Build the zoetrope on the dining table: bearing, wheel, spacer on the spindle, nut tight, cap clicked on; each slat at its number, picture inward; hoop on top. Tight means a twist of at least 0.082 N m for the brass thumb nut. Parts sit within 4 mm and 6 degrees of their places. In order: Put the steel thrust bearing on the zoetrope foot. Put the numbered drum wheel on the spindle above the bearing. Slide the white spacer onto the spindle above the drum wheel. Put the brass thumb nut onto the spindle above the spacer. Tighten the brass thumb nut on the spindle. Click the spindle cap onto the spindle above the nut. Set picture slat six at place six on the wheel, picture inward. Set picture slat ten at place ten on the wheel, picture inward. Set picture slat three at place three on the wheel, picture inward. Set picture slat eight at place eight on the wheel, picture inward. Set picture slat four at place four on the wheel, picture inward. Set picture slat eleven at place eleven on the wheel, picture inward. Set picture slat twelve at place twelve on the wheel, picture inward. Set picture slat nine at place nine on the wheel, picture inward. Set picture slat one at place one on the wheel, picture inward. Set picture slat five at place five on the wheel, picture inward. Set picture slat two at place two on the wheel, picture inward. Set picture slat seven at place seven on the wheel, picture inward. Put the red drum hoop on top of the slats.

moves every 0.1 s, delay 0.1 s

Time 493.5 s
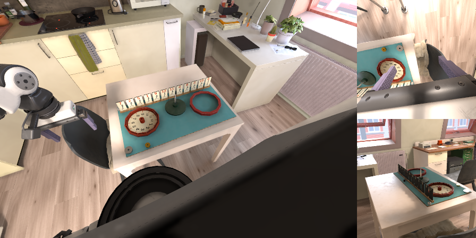C554 R409603308500600500409500459110e409557219 E476554

hold
B504497495
B513491481
B524482463
B534475448
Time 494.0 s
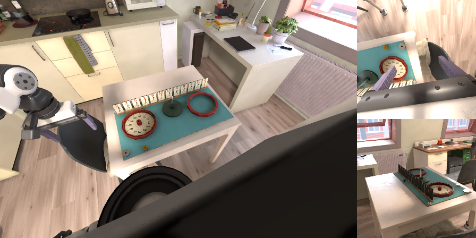C554 R409603308500600500409500459110e409558217 E476554

B539470441
B539471442
B533475450
B523483464
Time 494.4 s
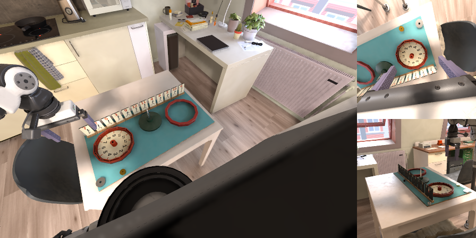C554 R409603308500600500409500459110e408557214 E476554

B511492482
hold
hold
hold
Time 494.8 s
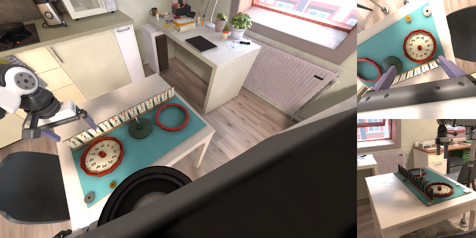C554 R409603308500600500409499459110e409557220 E476554

hold
hold
hold
E501500
E514500
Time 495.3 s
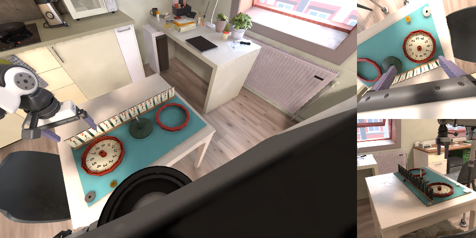C554 R409603308500600500409500459110e409557219 E476554

E541500
E570500
E587500
E581500
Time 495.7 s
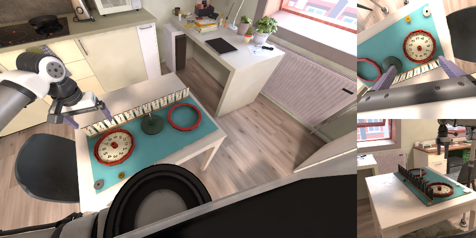C554 R425603323500600500403500476110e408557236 E486554

E555500
hold
hold
hold
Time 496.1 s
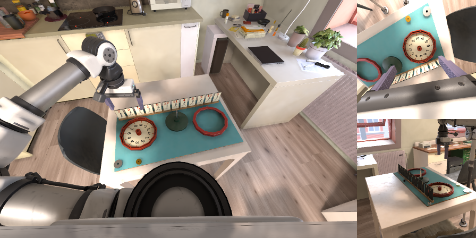C554 R448603338500600500400500499110e412557257 E500554

hold
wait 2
R499500497500494500500
R497500494500485500500
R494500489500472500500
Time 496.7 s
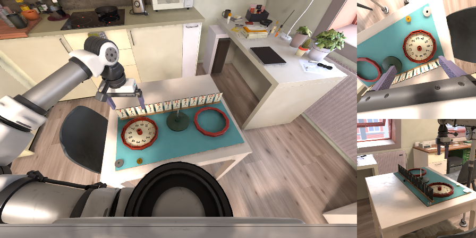C554 R449603338500600500400500497110e412557257 E500554

R491500485500460500500
R489500481500451500500
R489500479500447500500
R488500479500446499500
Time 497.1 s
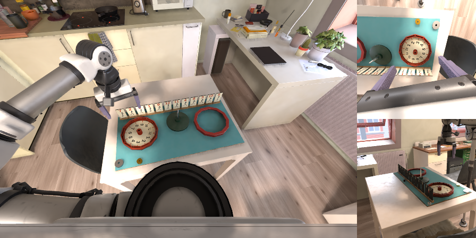C554 R446603332499600500416499446110e413554249 E500554

R488500479500446499500e507483471
R488500479500445500500
R489500478499445500500
R489502479500445500500e507494474
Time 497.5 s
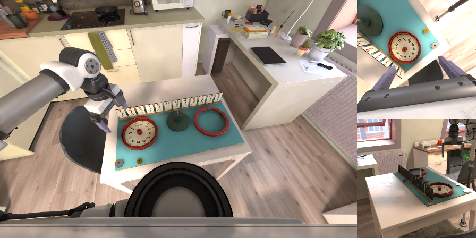C554 R441603323500600500480500402110e415547237 E500554

R488504479500445500500e505502475
R488508479500445499500
R488511479500445499500e508497476
R489518479500446500500e504509477
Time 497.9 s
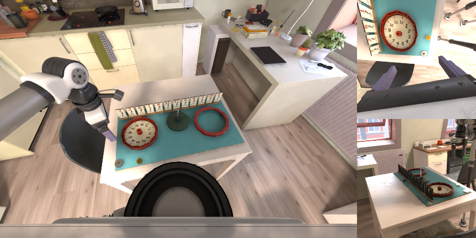C554 R435605314500600500558500418110e418545226 E500554

R489521480500449500500e503513479
R493515488500468500500e498521487
R498505496499488500500e492531497
Re489540503
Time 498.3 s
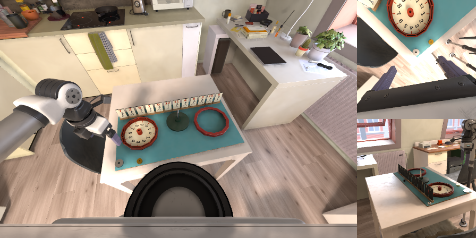C554 R431612307500600500596500472110e419550217 E500554

Re490542504
Re492542507
Re494541507
Re497542509
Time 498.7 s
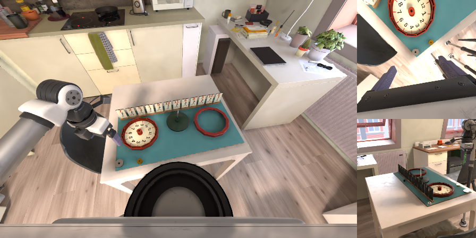C554 R431613307500600500596500474110e415568219 E500554

Re497545513
Re498556518
R500501500500500500500e500547515
R499505498500496500460e502526507
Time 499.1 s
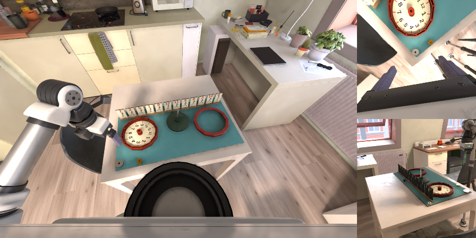C554 R431613306500600500596500473110e414586224 E500554

R496523492500479500460e506503483
R492542487500465501460e511502469
R493549487500469500500e514523476
R498533494500484500460e510528490
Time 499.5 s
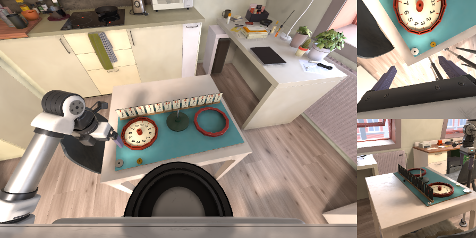C554 R429622303500600500600500501107e417591219 E500554

R500513499500496500462
hold
hold
R500500500500500500500
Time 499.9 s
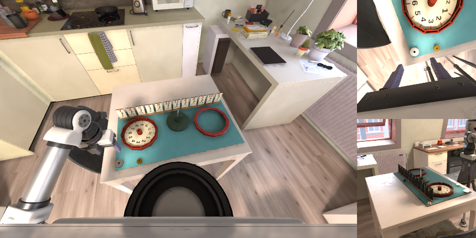C554 R429630302500600500599500515070e419598217 E500554

hold
hold
hold
R500506500e503512501
R499511499e507524503
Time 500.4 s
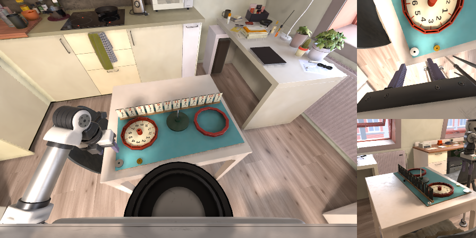C554 R429630302500600500599500515055e419598217 E500554

R499510499500499500500e506519502
Re502506501
hold
hold
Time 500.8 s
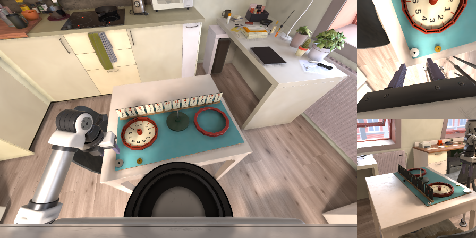C554 R428634302500600500599500515055e421605217 E500554

hold
R500507500499500500500
R499515499497499500500
R498529498494499499500e496488500
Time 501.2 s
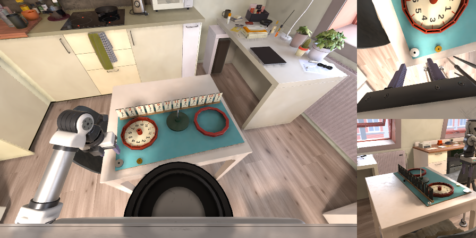C554 R428635302500600499599500516055e421605217 E500554

R497541498491498498500e490473501
R496547497490497498500e488469506
R496545497491497498500e492486511
R497534497494498499500
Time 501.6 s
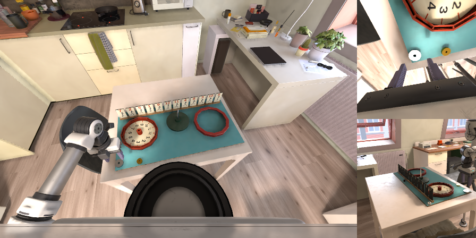C554 R427653300503599486598500519055e418597219 E500554

R499521498496499499500
R499509499
hold
hold
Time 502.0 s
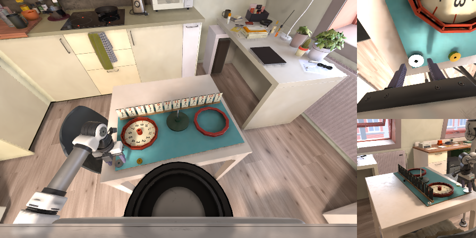C554 R426661300504598481598500520055e417598222 E500554

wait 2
R500504501
R500508501
R500510501
R500509500500500501460
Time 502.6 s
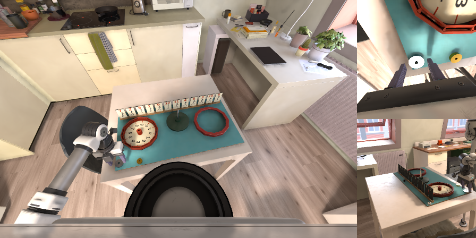C554 R426662300504598481598500520055e417598222 E500554

R500505500500500501460
R500502500500500500460
hold
R500500500500500500460
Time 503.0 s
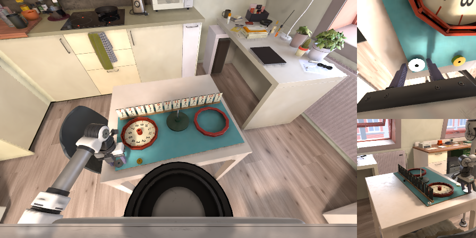C554 R426665300504598481598500520043e418599222 E500554

R500500500500500500490
R500499500500500500490
R501492500500500500490
R503482502
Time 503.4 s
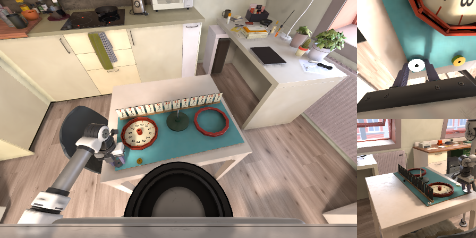C554 R426664300504598481598500520040e418599222 E500554

R510469509e490473510
R520460518e487469522
R532459528e485464535
R541465535e487470548
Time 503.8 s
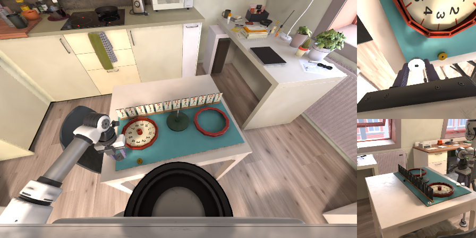C554 R432651305503598481598501520040e414591227 E500554

R546470540e490478555
R548474541e495489558
R548476542
R549478542
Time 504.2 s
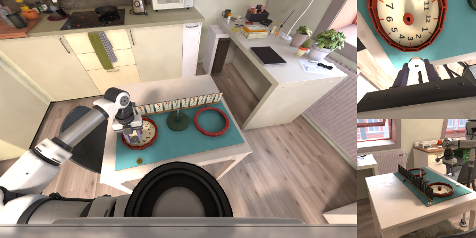C554 R452638322503598481598501520040e410580249 E500554

R549479542e510479564
R549480542
R549482543e520480560
R550486543
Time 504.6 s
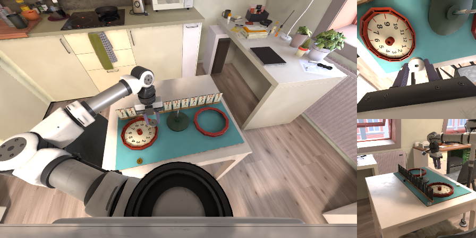C554 R473629340503598481598501520040e415574277 E500554

R550490543
R549496542
R540507534
R529516525
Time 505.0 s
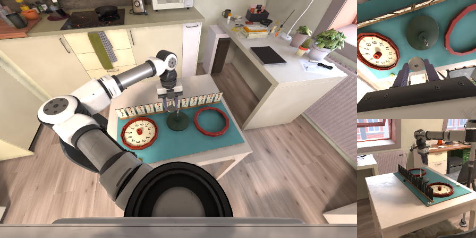C554 R494625358503598481598501520040e428569302 E500554

R515520514
R506519506
R501512501
hold
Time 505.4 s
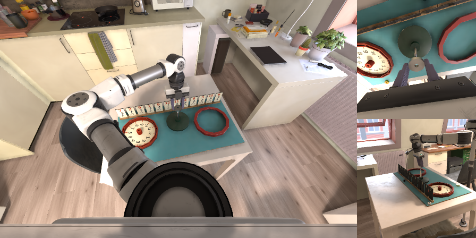C554 R500633363504598481598500520040e435572310 E500554

hold
hold
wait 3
R499503503
R499507505
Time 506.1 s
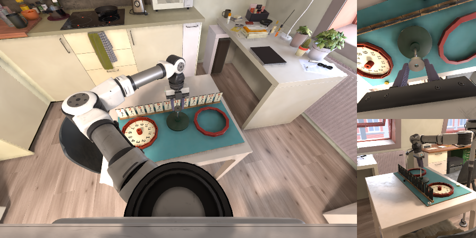C554 R500634363504598481598500520040e435573310 E500554

R500513503
R500517501
R500515500
R500511500
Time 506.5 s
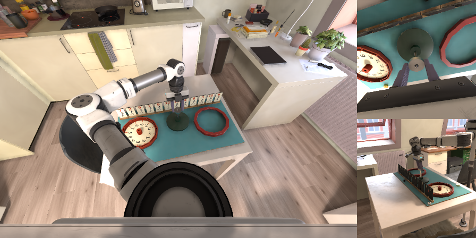C554 R500639364504598481598500520040e436575311 E500554

R500508500
R500506500
hold
hold
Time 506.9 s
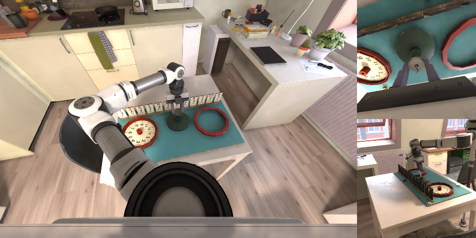C554 R500643364504598481598500520040e436577311 E500554

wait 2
R500505500
R500512500
R500517500
R500519500
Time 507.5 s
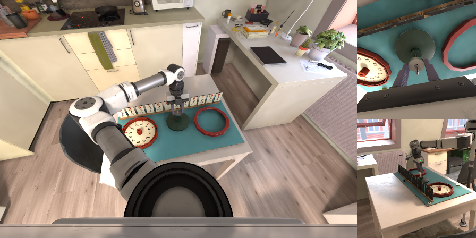C554 R500645364504598481598500520040e436578311 E500554

R500518500
R500516500
R500513500
R500509500
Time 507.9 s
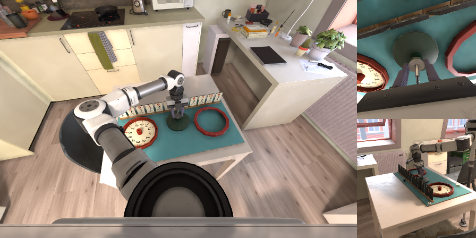C554 R500653364504598481598500520040e436582311 E500554

hold
R500501500
hold
hold
R500501500500500500511
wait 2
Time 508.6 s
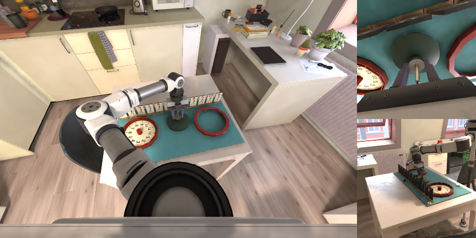C554 R500655364504598481598500520040e437583312 E500554

hold
hold
hold
R500495500
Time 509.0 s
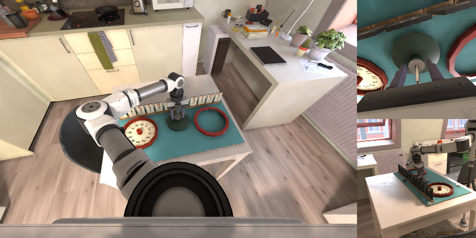C554 R500655364504598481598500520051e436583311 E500554

R500487500e498497498
R498472499
R495455498501500500500
R488447496
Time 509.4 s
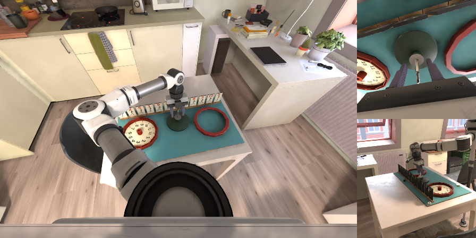C554 R499647364504598482598500520051e436582311 E500554

R479451492502500501500
R467465487503499501491
R456483483504500501500
R448501480505500501500e470501453
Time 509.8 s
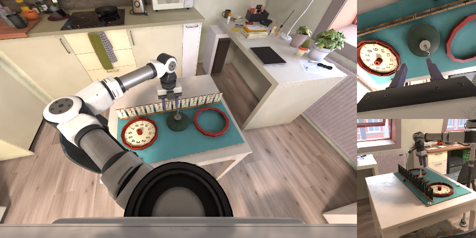C554 R488629360503599486598500521051e429571303 E500554

R443517478505500501500e471510448
R442527477505500501500e474515445
R442533477505500501500
R447536479505500501500
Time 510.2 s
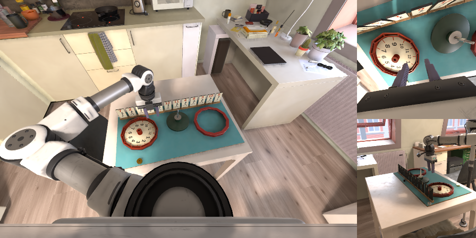C554 R465637351502600494598500521042e417573282 E500554

R452538482505500501500
R464534486504500501500
R480527492
R492517497
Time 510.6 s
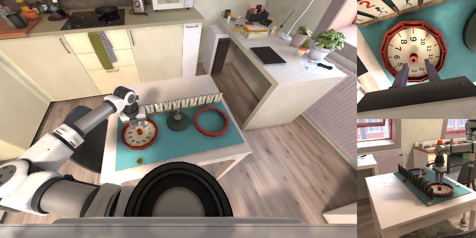C554 R447652344501600500598499521042e412580263 E500554

hold
hold
hold
R500500500
hold
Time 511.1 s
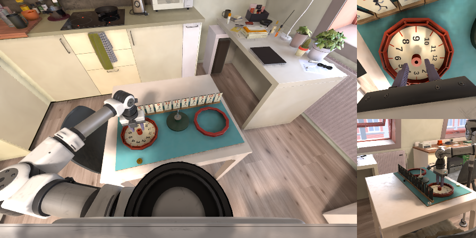C554 R445655343500600500598500521042e411582261 E500554

hold
R500507501
R500515501
R500519501
R500517501500500501460
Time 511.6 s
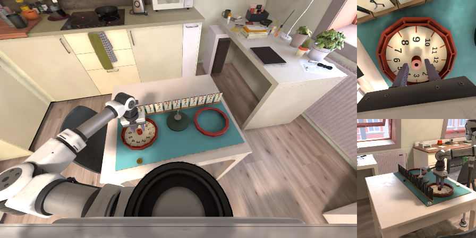C554 R445659344500600500598500521042e412584262 E500554

R500511500501500500460
R500504500501500500460
hold
R500499500500500500471
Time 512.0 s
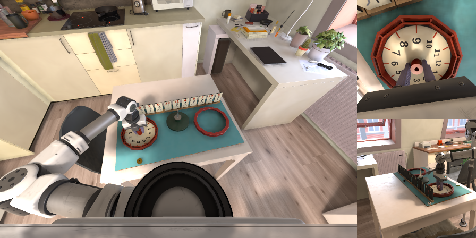C554 R445663344500600501598500521027e412586262 E500554

hold
R500498500
R500492500
R501482501
R506467502e499486502
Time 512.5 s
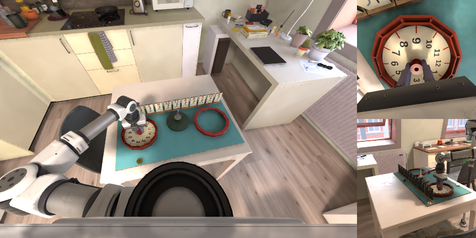C554 R445662344500600500598500521027e412586262 E500554

R513454505e500482508
R525449510
R536452514
R546459517
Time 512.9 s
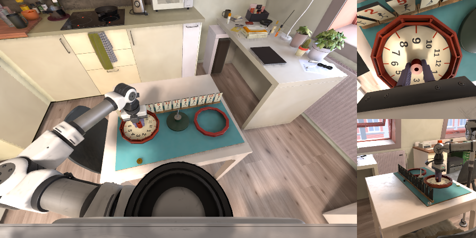C554 R451644346500600501598500521027e412578265 E500554

R551466520
R556474521
R557479522
R558484522500500500500
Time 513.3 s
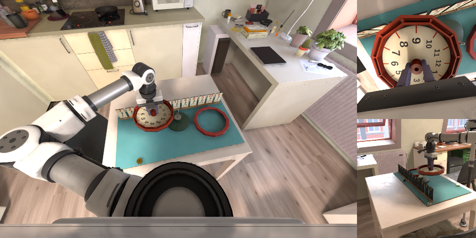C554 R472630354500600500598500521027e417570283 E500554

R555489521
R545500517
R533508513
R518514507e511510515
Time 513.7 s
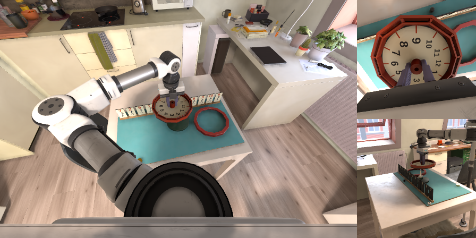C554 R495626362500600500598500521027e428567302 E500554

R508515502e505512507
R501509500
R500502500
hold
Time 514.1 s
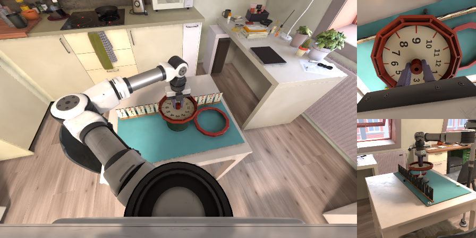C554 R500631364500600500598500521027e431571306 E500554

hold
hold
R500504500
R500510500
R500515500
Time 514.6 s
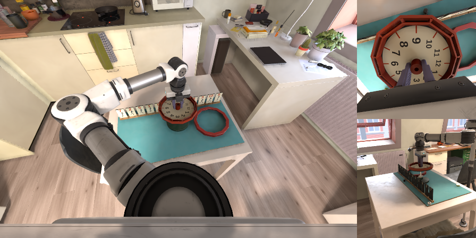C554 R500633364500600500598500521027e431572306 E500554

R500517500
R500514500
R500509500
R500506499
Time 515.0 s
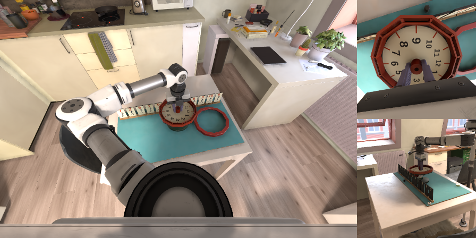C554 R500639365500600501598500521027e431575306 E500554

R500506499
R501505499
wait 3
R501504499
R500503499
hold
R501502500
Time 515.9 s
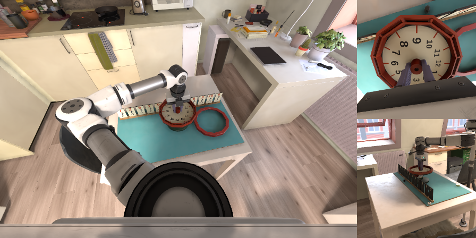C554 R500640365499600502598500521027e431575306 E500554

hold
R502501499
hold
R501502498
hold
R499501498
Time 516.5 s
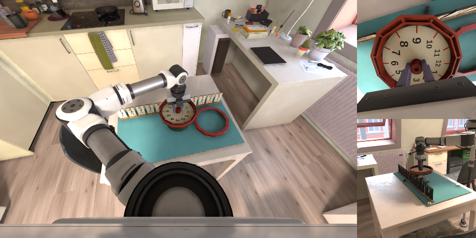C554 R500640365499600502598500521027e431575307 E500554

hold
R501501500
R501502500
R501502500
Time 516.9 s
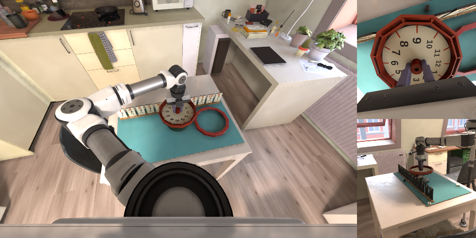C554 R500640364499600502598500521027e431575306 E500554

R500502500499500499500
R500502500499499499500
hold
hold
